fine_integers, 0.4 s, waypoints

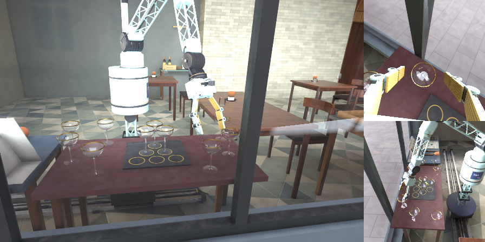R 412 -828 974, 20 -41 -89, -90 -43 0, 130. Base. Camera 90 -1791 1340, 17 93 -31, 98 -17 3
41171,-82807,97375,24011,-15144,5775,12964,0,0,0

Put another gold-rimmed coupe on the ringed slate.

41907,-84375,90176,23761,-15189,5954,12964,-14,-4,0
